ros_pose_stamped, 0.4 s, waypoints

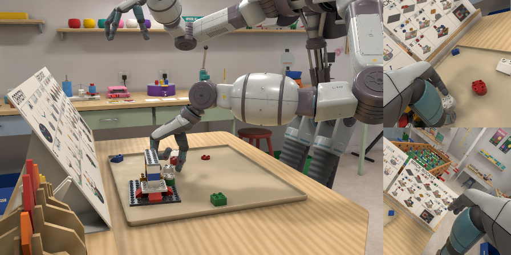R 650 -300 428, 0 0 -100, 100 0 0, 119, tips 21 -14 152, 30 130 154, 6 130 155. L 670 139 28, 0 0 -100, -85 52 0, 24, tips 21 -27 153, 22 -89 155, 9 -55 93. Camera 1064 1140 390, -42 -88 -22, -90 43 -1
right_pose: {position: {x: 0.6502, y: -0.3002, z: 0.4276}, orientation: {x: 0.707, y: 0.708, z: -0.001, w: 0.002}}
right_gripper: {position: 0.1190}
right_thumb: {thumb_x: 0.0213, thumb_y: -0.0136, thumb_z: 0.1519}
right_index: {index_x: 0.0299, index_y: 0.1296, index_z: 0.1536}
right_middle: {middle_x: 0.0057, middle_y: 0.1303, middle_z: 0.1545}
left_pose: {position: {x: 0.6696, y: 0.1390, z: 0.0277}, orientation: {x: 0.490, y: -0.872, z: 0.002, w: 0.001}}
left_gripper: {position: 0.0241}
left_thumb: {thumb_x: 0.0213, thumb_y: -0.0273, thumb_z: 0.1531}
left_index: {index_x: 0.0223, index_y: -0.0888, index_z: 0.1546}
left_middle: {middle_x: 0.0088, middle_y: -0.0547, middle_z: 0.0926}

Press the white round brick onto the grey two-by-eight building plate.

right_pose: {position: {x: 0.6497, y: -0.3004, z: 0.4271}, orientation: {x: 0.707, y: 0.707, z: 0.000, w: -0.001}}
right_thumb: {thumb_x: 0.0212, thumb_y: -0.0135, thumb_z: 0.1519}
right_middle: {middle_x: 0.0057, middle_y: 0.1302, middle_z: 0.1545}
left_pose: {position: {x: 0.6704, y: 0.1385, z: 0.0278}, orientation: {x: 0.490, y: -0.872, z: 0.002, w: 0.001}}
left_gripper: {position: 0.0169}
left_thumb: {thumb_x: 0.0213, thumb_y: -0.0323, thumb_z: 0.1531}
left_index: {index_x: 0.0223, index_y: -0.0848, index_z: 0.1546}
left_middle: {middle_x: 0.0088, middle_y: -0.0548, middle_z: 0.0926}
